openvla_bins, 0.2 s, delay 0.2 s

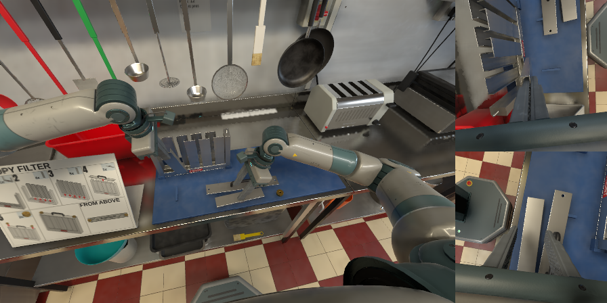R 44 145 688, -35 68 64, -24 -73 64, 51. L -205 13 602, 7 44 90, 20 87 -44, 1. Base. Head -12 49. Camera 710, 0 -66 -75

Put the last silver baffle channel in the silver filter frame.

127 130 130 128 128 128 102 126 124 134 128 128 128 0 128 128 128 128 128
